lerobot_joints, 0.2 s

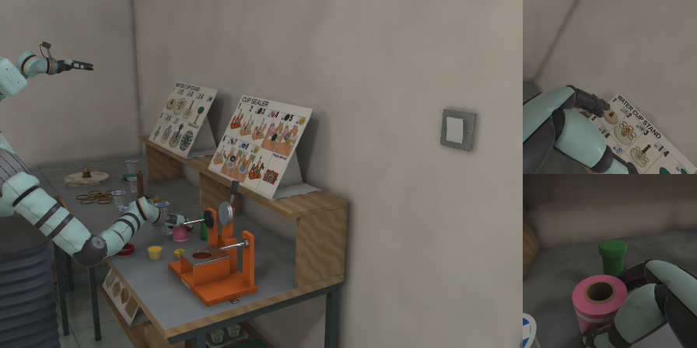R joints 39 30 -37 93 22 -63 123, 619 -106 51, 42 60 -68, 82 -57 0, 48, tips 13 8 105, 18 69 106, 3 68 105. L joints 31 106 29 125 -140 87 -60, 447 329 597, 87 -47 -15, -47 -88 4, 81, tips 13 10 103, 18 -89 104, 3 -89 105. Torso joints 227. Base. Camera -50 -1712 731, 51 81 -27, 85 -53 0
{"right_j1.pos": 39.1, "right_j2.pos": 29.9, "right_j3.pos": -36.6, "right_j4.pos": 92.7, "right_j5.pos": 21.8, "right_j6.pos": -62.6, "right_j7.pos": 123.3, "right_grip.pos": 59, "right_thumb_x.pos": 12.8, "right_thumb_y.pos": 8.4, "right_thumb_z.pos": 104.8, "right_index_x.pos": 17.8, "right_index_y.pos": 68.9, "right_index_z.pos": 105.6, "right_middle_x.pos": 3.3, "right_middle_y.pos": 68.5, "right_middle_z.pos": 105.4, "left_j1.pos": 30.5, "left_j2.pos": 106.2, "left_j3.pos": 29.3, "left_j4.pos": 125.0, "left_j5.pos": -140.0, "left_j6.pos": 87.3, "left_j7.pos": -60.2, "left_grip.pos": 100, "left_thumb_x.pos": 12.7, "left_thumb_y.pos": 10.3, "left_thumb_z.pos": 103.3, "left_index_x.pos": 17.8, "left_index_y.pos": -89.0, "left_index_z.pos": 104.3, "left_middle_x.pos": 3.4, "left_middle_y.pos": -89.5, "left_middle_z.pos": 105.3, "t1.pos": 227.3, "forward.pos": 0.0, "left.pos": 0.0, "turn_left.pos": 0.0}

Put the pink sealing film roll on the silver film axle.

{"right_j1.pos": 39.1, "right_j2.pos": 29.9, "right_j3.pos": -36.6, "right_j4.pos": 92.7, "right_j5.pos": 21.8, "right_j6.pos": -62.6, "right_j7.pos": 123.3, "right_grip.pos": 39, "right_thumb_x.pos": 14.8, "right_thumb_y.pos": 37.0, "right_thumb_z.pos": 98.8, "right_index_x.pos": 17.1, "right_index_y.pos": 50.5, "right_index_z.pos": 102.5, "right_middle_x.pos": 3.2, "right_middle_y.pos": 57.3, "right_middle_z.pos": 103.3, "left_j1.pos": 30.5, "left_j2.pos": 106.2, "left_j3.pos": 29.3, "left_j4.pos": 125.0, "left_j5.pos": -140.0, "left_j6.pos": 87.3, "left_j7.pos": -60.2, "left_grip.pos": 100, "left_thumb_x.pos": 12.7, "left_thumb_y.pos": 10.3, "left_thumb_z.pos": 103.3, "left_index_x.pos": 17.8, "left_index_y.pos": -89.0, "left_index_z.pos": 104.3, "left_middle_x.pos": 3.4, "left_middle_y.pos": -89.5, "left_middle_z.pos": 105.3, "t1.pos": 227.3, "forward.pos": 0.0, "left.pos": 0.2, "turn_left.pos": 0.0}
